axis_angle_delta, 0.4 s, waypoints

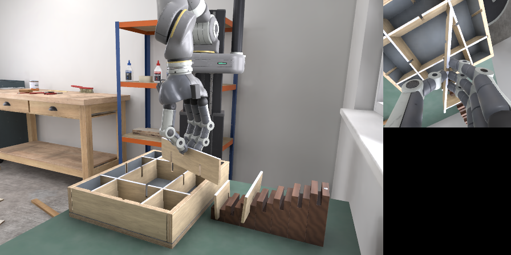R 659 15 157, -8 10 -99, -66 74 13, 0, tips 0 -12 175, 30 11 178, 0 11 178, -30 11 178. Camera 1328 99 332, -98 -11 -19, -11 99 3

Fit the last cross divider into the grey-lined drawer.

position: -2.8 -6.3 -0.8; rotation: -0.01 0.00 1.00 29.7; thumb: 0.0 2.4 -1.4; index: 0.0 -1.6 -0.7; middle: 0.0 -1.5 -0.7; ring: 0.0 -1.6 -0.7
